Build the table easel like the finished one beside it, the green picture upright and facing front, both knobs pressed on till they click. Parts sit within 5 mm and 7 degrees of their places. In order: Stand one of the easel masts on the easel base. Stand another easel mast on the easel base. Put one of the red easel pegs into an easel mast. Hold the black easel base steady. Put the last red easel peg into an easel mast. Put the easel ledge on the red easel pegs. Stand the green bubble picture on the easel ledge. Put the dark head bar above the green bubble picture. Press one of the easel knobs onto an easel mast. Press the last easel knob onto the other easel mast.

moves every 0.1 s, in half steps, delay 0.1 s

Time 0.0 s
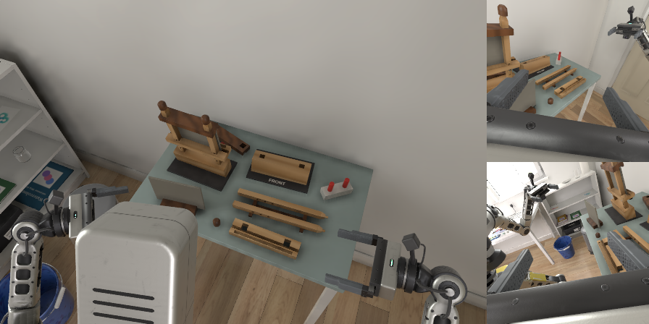C554 R543677322409520537541516590110e576709245 L425681352595515526526507404110e360725289

hold
B504500500
B516500500
B532500500
B545500499
B554500499
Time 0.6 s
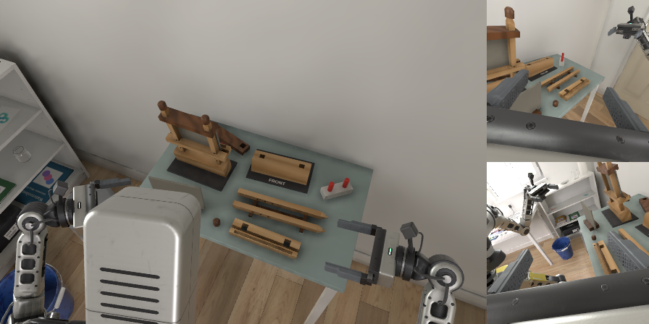C554 R544677330410520538541515590110e577709252 L426681361595514526526507404110e361725295

B558500499
B556500500
B550500500
B539500500
B524500499
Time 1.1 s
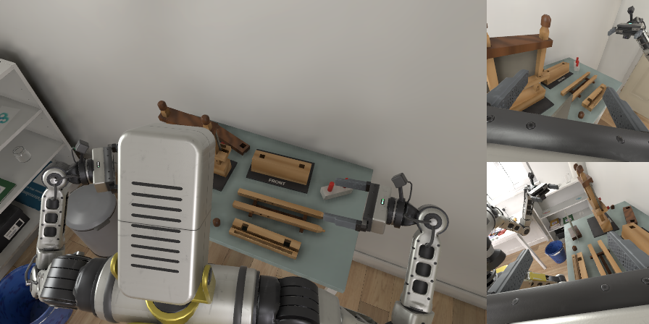C554 R547677359410520538541516590110e580709280 L430681390595515526525507403110e364725324

B509500500
hold
hold
hold
hold
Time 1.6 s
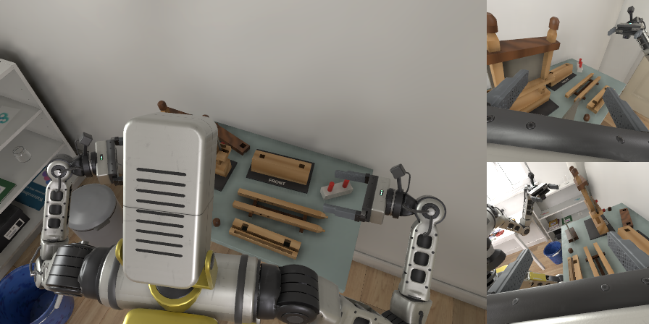C554 R548677363410520538541516590110e581709287 L430681393595515526525507403110e365725330

R500502500500500500460 L502498501
R498510506503498499460 L507484504
R494522513504498495460 L517468512
R476544528503498484470 L538454524502500507500
R457564540500496475500 L560444529503498516500
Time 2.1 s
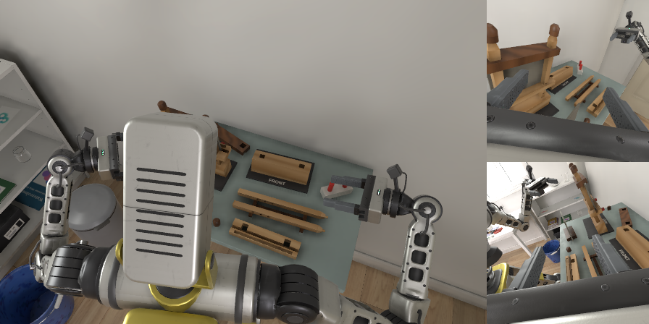C554 R547680365410522537540513591070e581709287 L433677395595515526525507403110e364723334

R452572543498496470500 L574440531504498525500e500420612
R454572537495496465500 L583442530505498529500e518410620
R460568531492496461500 L588448526506498534500e540404619
R464564524490496461500 L592454521505498535500e560402611
R470560519490498461500 L596458516507500536500e577404598
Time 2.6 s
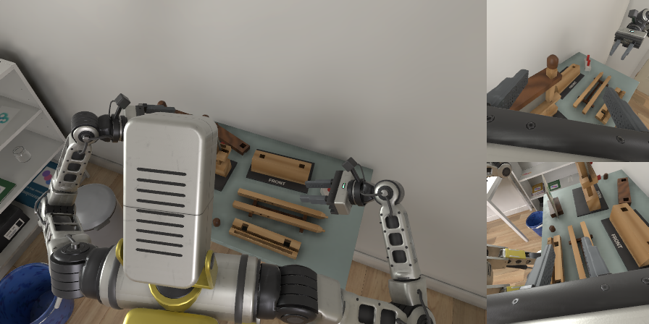C554 R535699375419550531539505592040e586702292 L455662403588538528523518404110e367702363

R474556514489498463500 L598464510507500536500
R477554511489496463500 L600470504507502536500
R480552508489496463500 L602476499507502536500
R484552505489496463500 L604486493509504537500
R484552503489498463500 L597496488507504534500
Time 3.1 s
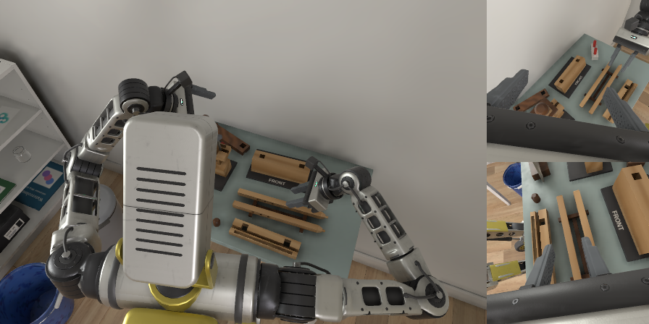C554 R528714378441578522536502593040e591690302 L481654404572563530514530406110e391676383

R485552501489498465500 L575504491506504525500
R485548499488496466500 L550508496504502514500
R488540498492498474500 L524506498503502505500
R492528497496498482500
R497516497497498490500 L501500498
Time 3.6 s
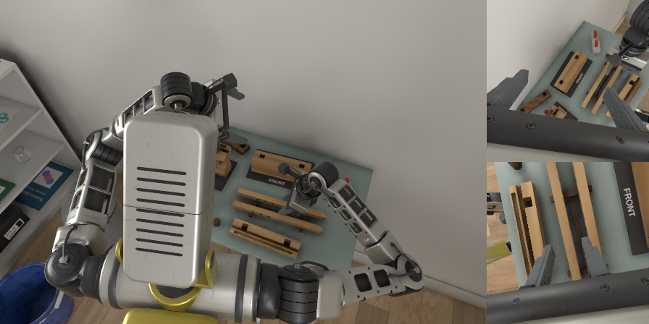C554 R525726378465593512534500594040e586698316 L495655402562572532506536407110e408663385

hold
hold
hold
R494516500
R487534502
R480550504
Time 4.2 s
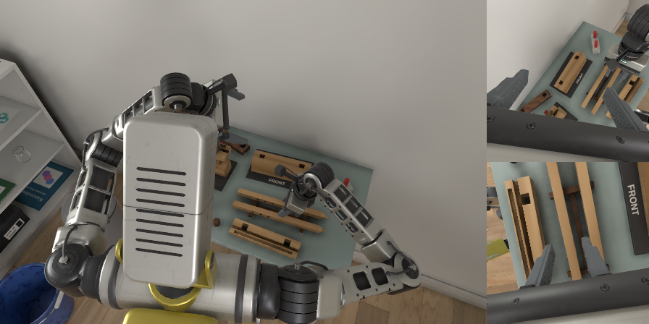C554 R524729378467594511534500594040e584699318 L495655402562572531506536407110e408663386

R479556506
R482554504
R484544505
R488532504501500498500
R493522502
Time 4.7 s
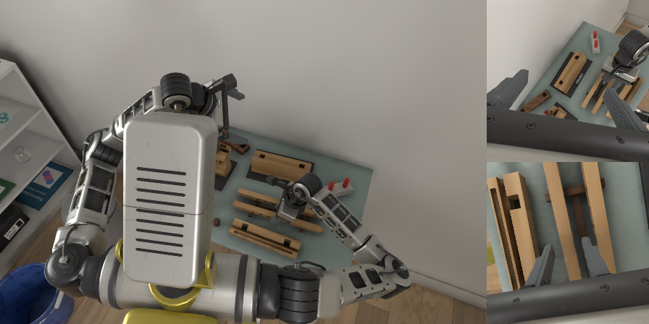C554 R519742379467594511533500594040e581705318 L495655402562572531506536407110e408664386

R496512501
hold
hold
R500498500500500500460
hold
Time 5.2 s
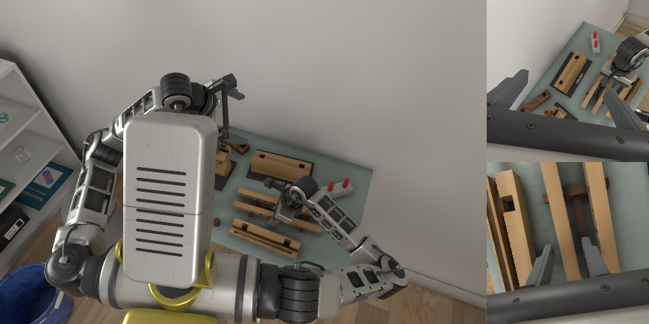C554 R518745380468594511533500594040e580707318 L495655402562572531506536407110e408664386

hold
hold
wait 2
R500482500
R500464500
R502458501499504502500
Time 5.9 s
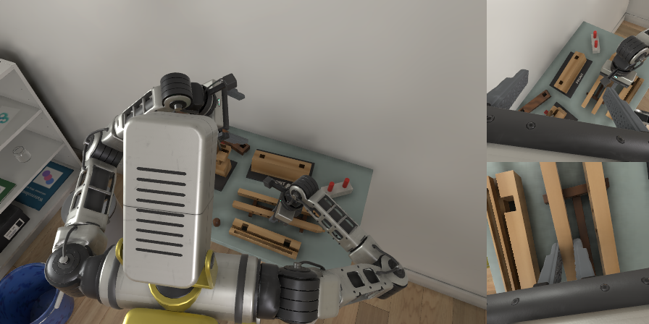C554 R518744380468594511533500594017e580706319 L495655402562572531506536407110e408664386

R502460501497508503500
R506464500494516506500
R510468501492524510500
R516472503492532512500
R520474503489534513500
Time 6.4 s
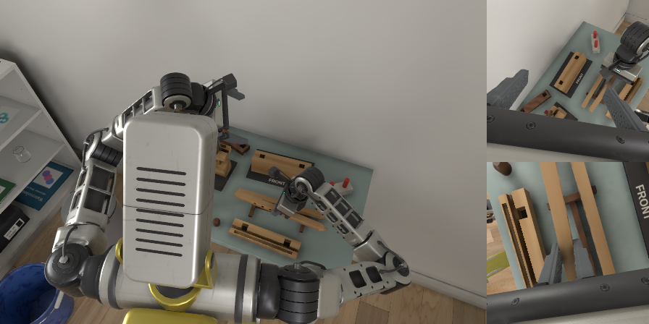C554 R519733380465593512544505590017e582703319 L495655402562572531506536407110e408664386

R522478503487534514500
R523480506487534514500
R523480508487532514500e508496484
R523480508487532514500
R520482509485532514500
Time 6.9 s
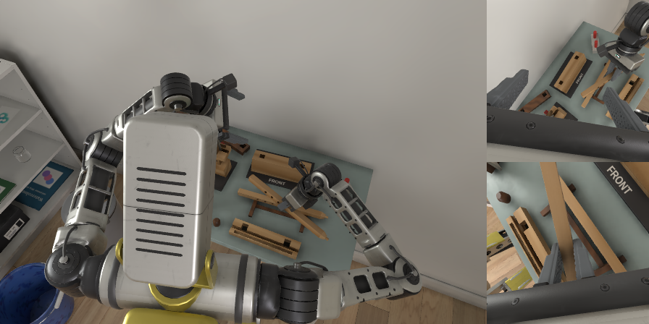C554 R525727381457589514568522570017e585700315 L495655402562572531506536407110e408664386

R520482511485532514500
R519482513485532514500
R517484512485532514500
R514482513485532514500
R514482515484530516500
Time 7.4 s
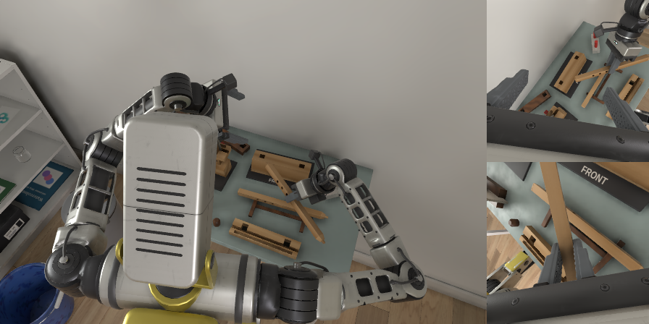C554 R530722384450585516581540543017e586698313 L495655402562572531506536407110e408664386

R513482517482530515500
R511482518482530515500
R508482520482530515500
R508480520482530517500
R506482521480528516500
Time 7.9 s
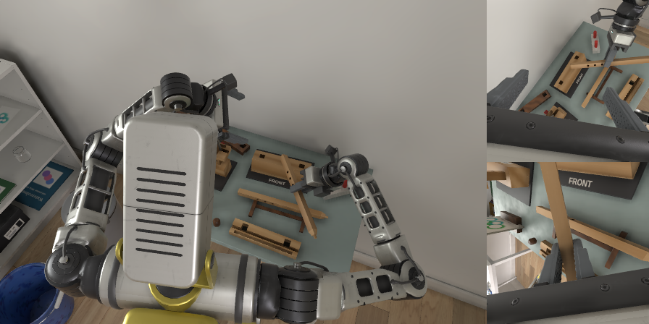C554 R533718388442580518582556512017e586698314 L495655402562572531506536407110e408664386

R503482522480528516500
R502480524480528516500
R501480523480528516500
R498480525478528516500
R497480527478526516500
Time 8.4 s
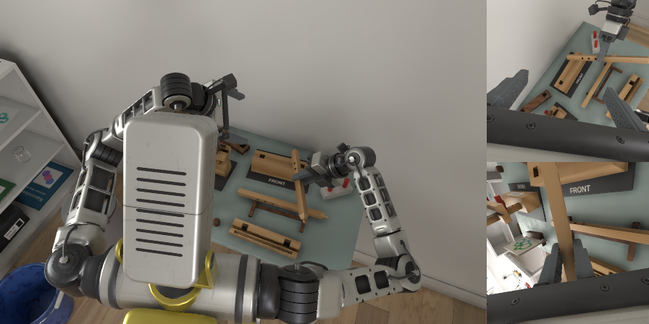C554 R534712394435574519571568479017e585698318 L495655402562572531506536407110e408664386

R495480528478526516500
R494480530477526518500
R492480529477526518500
R490480530477524518500
R487478532475524517500
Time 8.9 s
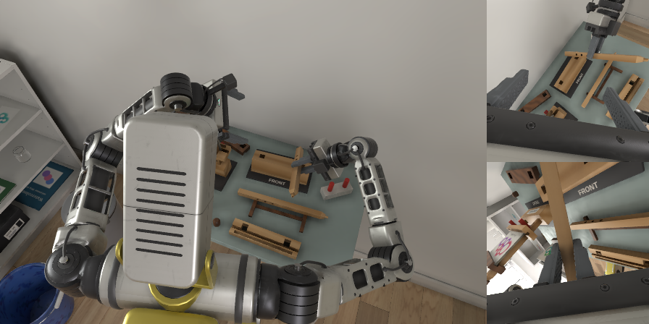C554 R533707402429567521551570449017e582698325 L495655402562572531506536407110e408664386

R487478532475524517500
R487480533475522517500
R485480533475522517500
R482480534475522519500
R481480536475522519500
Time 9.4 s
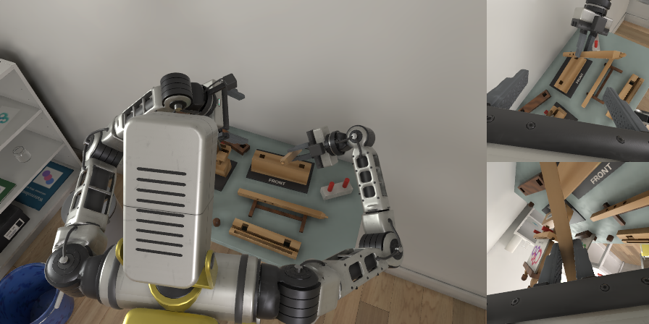C554 R530702411423560522526561425017e578698333 L495655402562572531506536407110e408664386

R479480537473520518500
R477480537473520518500
R475482536473520518500
R477482537473520518500
R475484538471518518500
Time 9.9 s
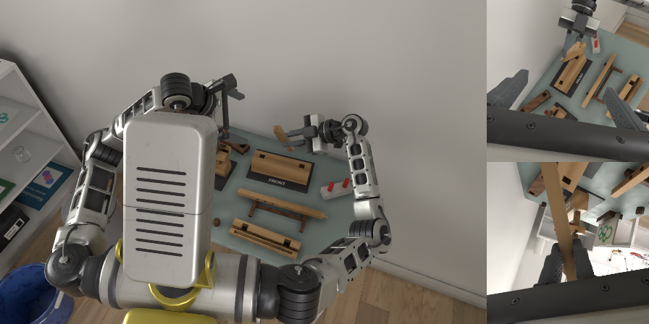C554 R524696420417551523501543409017e573697341 L495655402562572531506536407110e408664386

R473486537471518518500
R473486537473516518500
R473490537473516518500
R473494537470516519500
R473498535470516519500
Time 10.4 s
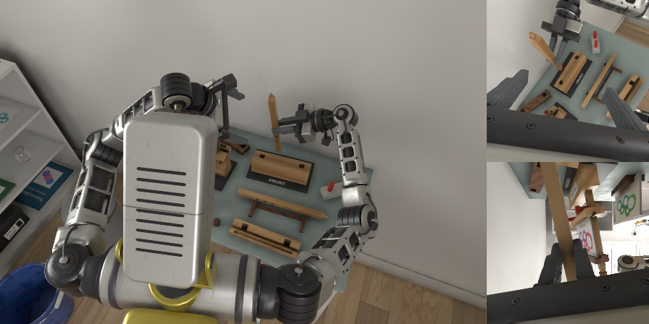C554 R517693431413543524481515403017e566694350 L495655402562572531506536407110e408664386

R475506530471514518500
R479512525473512516500
R488514517478510514500
R495514509484506509500
R497510503
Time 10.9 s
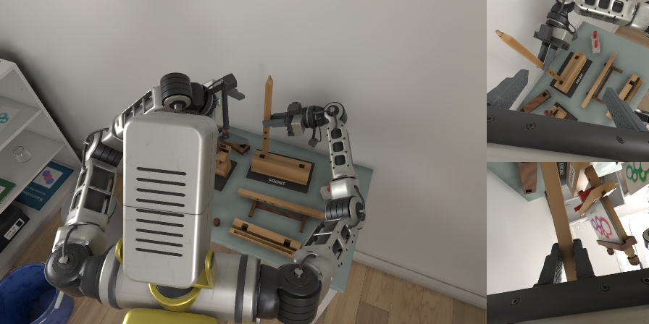C554 R511695438410535525469487406017e560694355 L495655402562572531506536407110e408664386

R499504502497500501500
R500500500
hold
hold
R501504498
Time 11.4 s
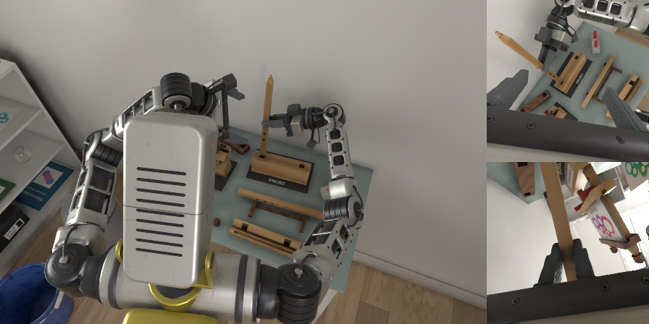C554 R511696439409534524469483407017e559695355 L495655402562572531506536407110e408664386

R497510495501498503500e494514498
R497514495
R497518497
R499524496
R498532493
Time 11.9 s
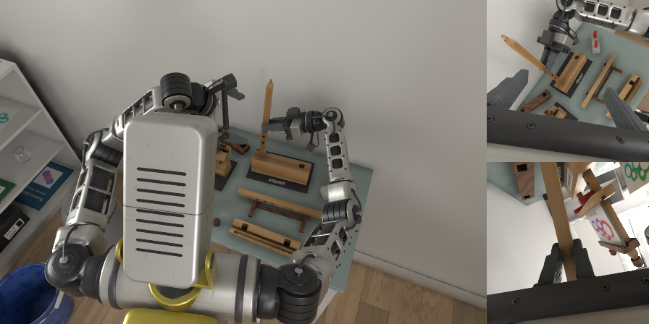C554 R510699438408533523470483406017e559697355 L495655402562572531506536407110e408664385

R498536493
R498538493
R499532496
R499522497
R499516497
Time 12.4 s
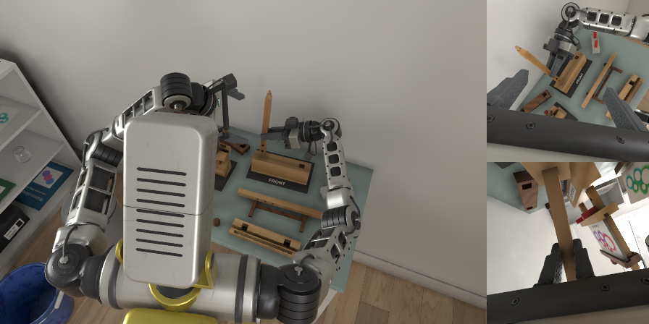C554 R510708436408533523470483406017e559702352 L495655402562572531506536407110e408664386

R499514497
hold
hold
R500506500
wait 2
R500504500
R501500498498500499523
hold
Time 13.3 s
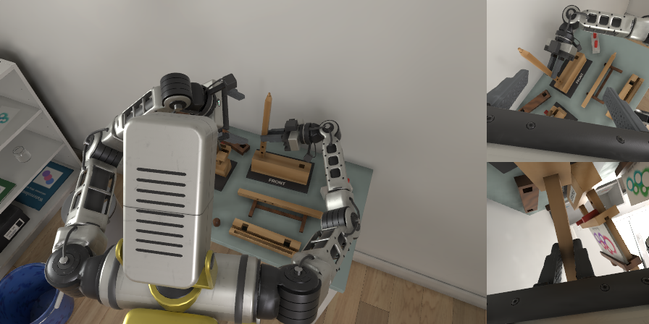C554 R510710436408532524470483406017e559703352 L495655402562572531506536407110e408664386

hold
hold
hold
hold
R516494497
R532488494
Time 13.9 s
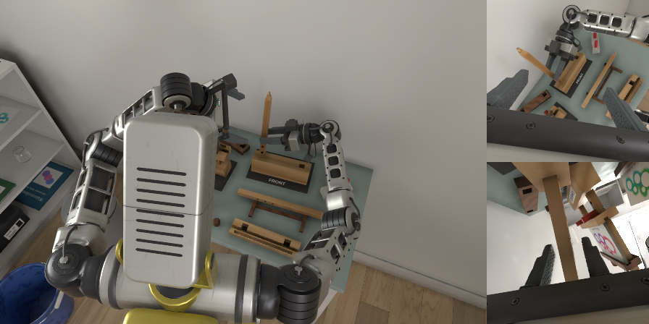C554 R510710435408533523470482406040e559703351 L495655402562572531506536407110e408664385

R544484489
R545486486501500498500
R535496478499500489500
R522508465497500478500
R511524442496500469500
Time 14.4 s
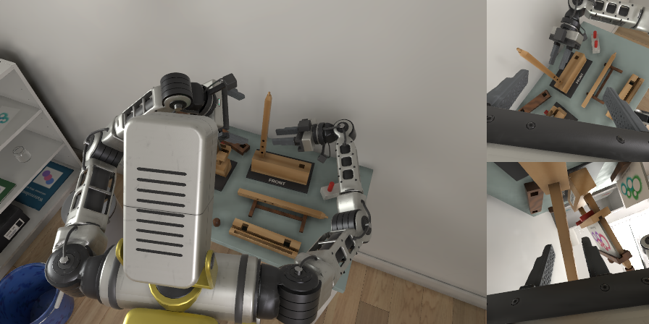C554 R520707431410538523469484406040e564700348 L495655402562572531506536407110e408664386

R507536424498498463500
R505546411496498461500e550506434
R508546408496498463500e546502431
R516544404496498463500
R524544403496496463500
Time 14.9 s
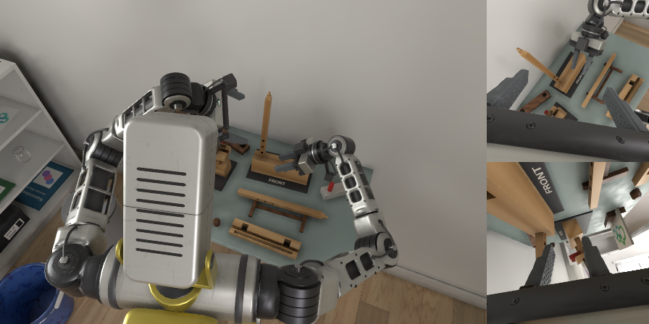C554 R522718410428566521465492407040e577701332 L495655402562572531506536407110e408664385

R533542408496496463500
R538538418497496465500
R529530444499496472500
R518520472498496482500
R508512490499498491500
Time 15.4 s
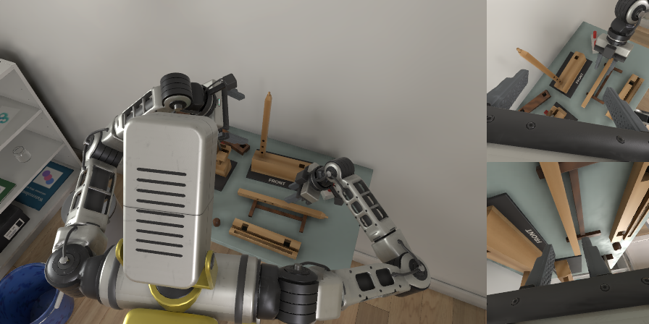C554 R530727389451585518466500406040e587694316 L495655402562572531506536407110e408664386

hold
hold
hold
R490514503498498499500
R481530506
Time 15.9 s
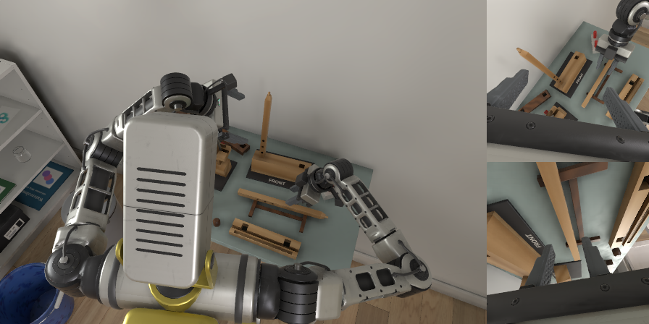C554 R531729389453586517466500406040e588694315 L495655402562572531506536407110e408664385

R473546510
R469552511
R471550509
R477542507
R484530505
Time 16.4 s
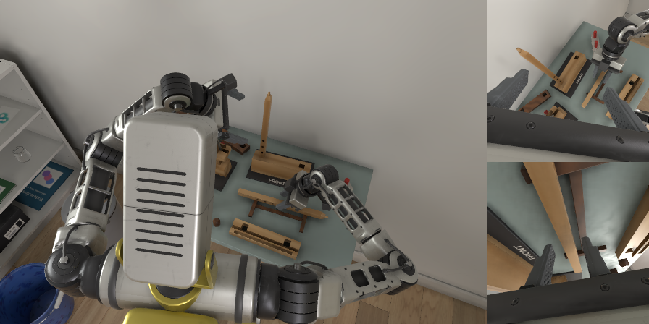C554 R524741391453587516467500406040e584700319 L495655402562572531506536407110e408664385

R490520503
R495510503
hold
R500500500
R500500500500500500460
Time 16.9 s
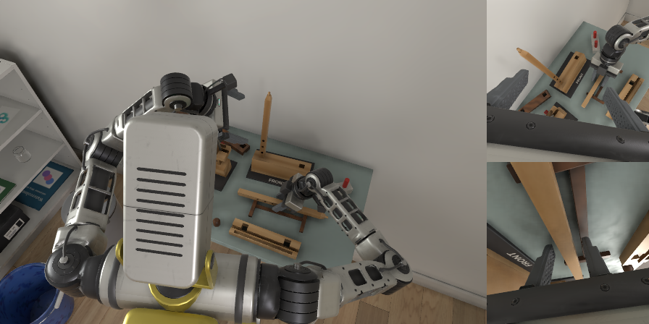C554 R521744392453587516467500406040e582703320 L495655402562572531506536407110e408664386

hold
R500500500
hold
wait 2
R500482500
R500464500
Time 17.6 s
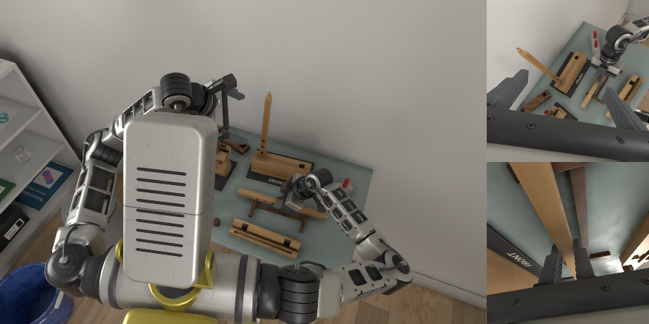C554 R521744392453587516467500406017e582703320 L495655402562572531506536407110e408664386

R500456500503496499500
R498458499504490499500
R491458497510482501500
R482460496515474501500
R475462494519470500500
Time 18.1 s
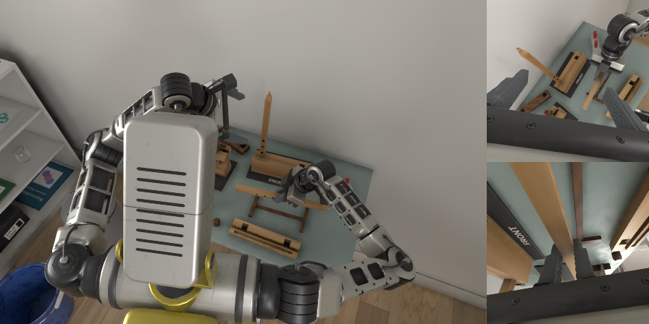C554 R520733391451586516476505403017e583700321 L495655402562572531506536407110e408664385

R468462494519468500500
R469464492519468500500
R468466494521468501500
R470470494521468501500
R470472496521468501500
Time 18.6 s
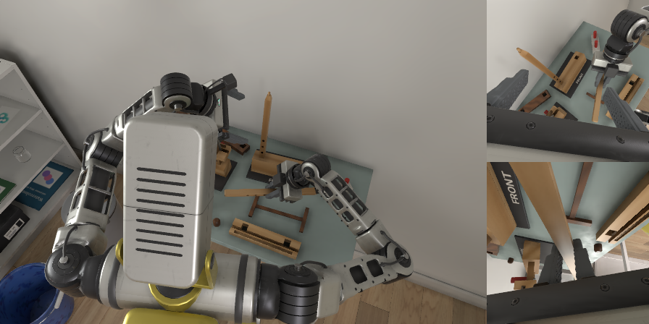C554 R512724390447583517506523403017e582699324 L495655402562572531506536407110e408664386

R473472497523470501500
R475472498523470501500
R478474501523470501500
R480476504523470501500
R484476505523470501500
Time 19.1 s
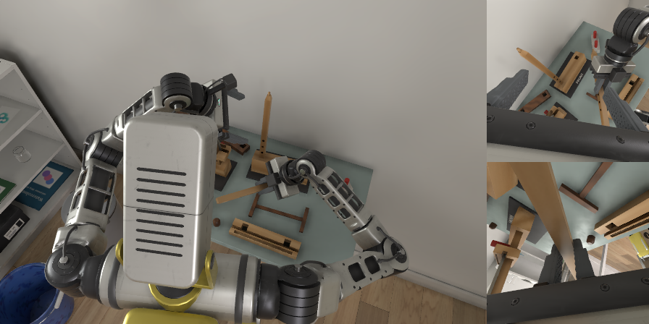C554 R506716389442579518532542415017e581699328 L495655402562572531506536407110e408664385

R486476504523470499500
R490478505523470499500
R493478508525472500500
R496478511525472500500
R498478512525472500500
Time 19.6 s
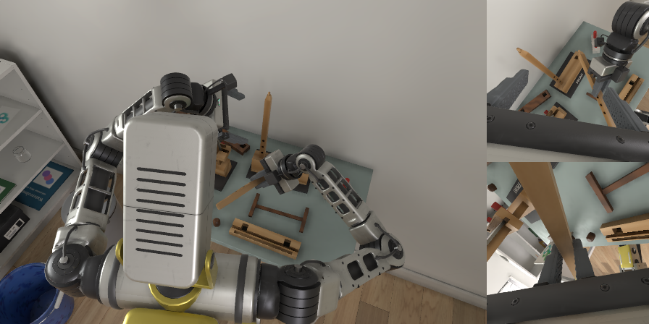C554 R503710391437575518553559439017e579699330 L495655402562572531506536407110e408664386

R502480513525472500500
R504482514525472500500
R508482515525472500500
R511482516527472501500
R515482518527474501500
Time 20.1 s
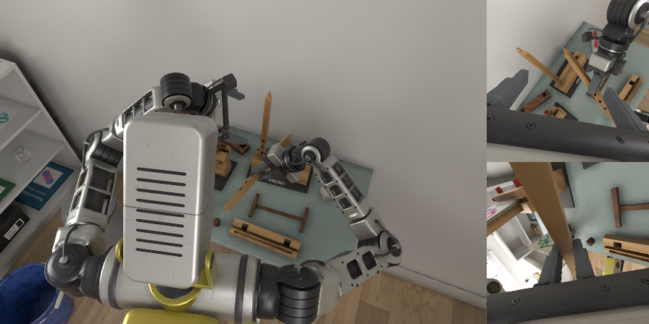C554 R504705395432571518565570470017e578699332 L495655402562572531506536407110e408664385

R516484520527474501500
R518484523527474501500
R521484524528474499500
R526484524530474499500
R529486527530474499500
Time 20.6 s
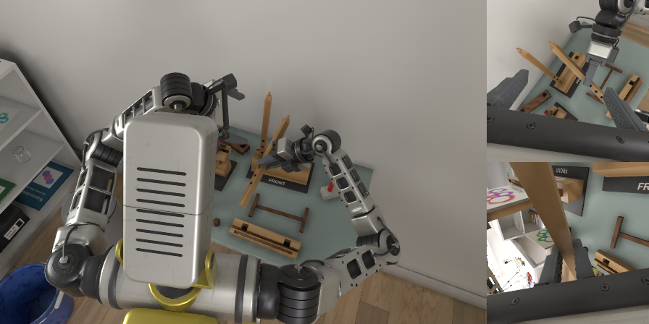C554 R509701401428567519568573505017e578698334 L495655402562572531506536407110e408664385

R533488528530476499500
R535486529530476499500
R537488529530476499500
R538490532530476499500
R540490532530476499500
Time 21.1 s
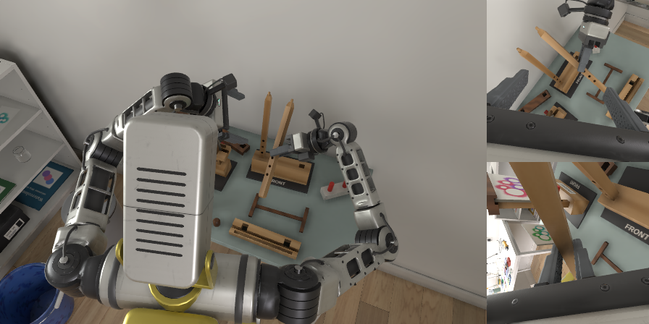C554 R518697408424562519564566540017e577698336 L495655402562572531506536407110e408664385

R543488534532478500500
R545492534532478500500
R547494535532478500500
R548494533532478500500
R550494534532478498500
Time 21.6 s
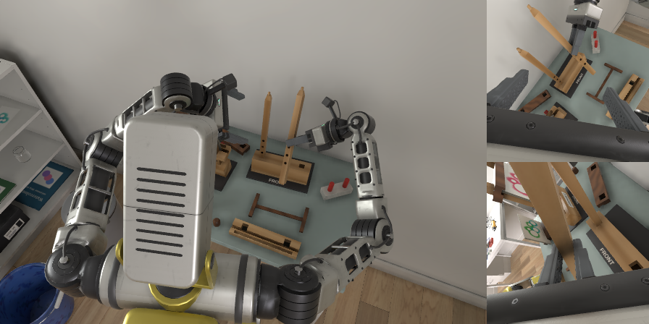C554 R530695417419556520552550569017e574696340 L495655402562572531506536407110e408664385

R548498533532480498500
R546502532532480498500
R543504529532480500500
R536504525530482499500
R520506515523486499500
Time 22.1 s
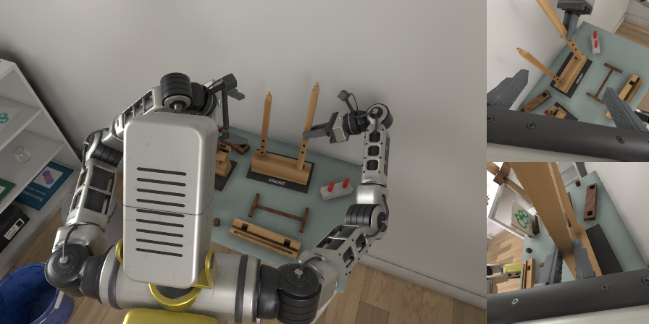C554 R543695425416551519537527589017e571690348 L495655402562572531506536407110e408664385

R510506508517490499500
R503504503
hold
hold
R498508499501500498500
R496514499
